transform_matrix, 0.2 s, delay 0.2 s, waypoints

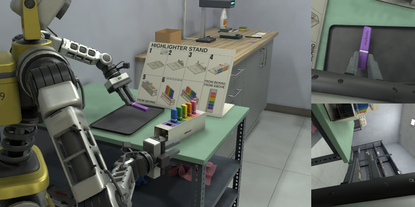R 423 -106 917, 92 39 0, 0 -1 100, 22. L 461 388 906, 37 -53 -76, -88 -47 -9, 21. Base. Camera -81 -1064 1434, 39 86 -33, 91 -41 1
right matrix: -0.386 -0.002 0.922 0.423 0.922 -0.007 0.386 -0.106 0.006 1.000 0.004 0.917; gripper: 0.022
left matrix: 0.314 -0.876 0.366 0.461 -0.703 -0.474 -0.530 0.388 0.638 -0.091 -0.765 0.906; gripper: 0.021
base: 0.000 0.000 0.000

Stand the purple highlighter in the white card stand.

right matrix: -0.391 -0.001 0.921 0.424 0.921 -0.004 0.391 -0.106 0.003 1.000 0.003 0.917
left matrix: -0.067 -0.970 0.232 0.459 -0.927 -0.025 -0.375 0.334 0.369 -0.240 -0.898 0.956; gripper: 0.000
